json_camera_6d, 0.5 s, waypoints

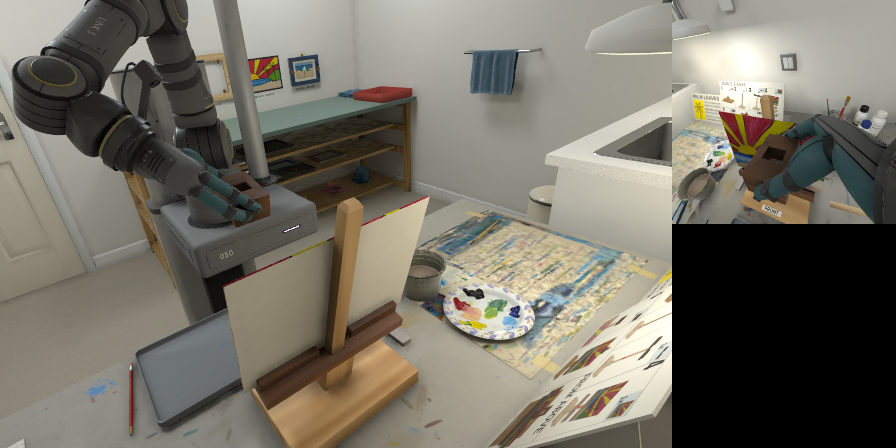R -126 -38 479, 58 29 77, 58 51 -63, 67, tips 13 0 105, 18 81 107, 3 77 105. Base. Camera 551, -10 -89 -45
{"arm": {"position": [-0.126, -0.038, 0.479], "rotation": [0.575, -0.808, -0.127, 0.582, 0.513, -0.631], "gripper": 0.067, "thumb": [0.013, 0.000, 0.105], "index": [0.018, 0.081, 0.107], "middle": [0.003, 0.077, 0.105]}, "base": [0.000, 0.000, 0.000]}

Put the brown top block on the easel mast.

{"arm": {"position": [-0.057, -0.087, 0.415], "rotation": [0.598, -0.787, -0.150, 0.576, 0.552, -0.602], "gripper": 0.052, "thumb": [0.013, 0.009, 0.106], "index": [0.017, 0.078, 0.108], "middle": [0.003, 0.071, 0.105]}, "base": [0.000, 0.000, 0.000]}
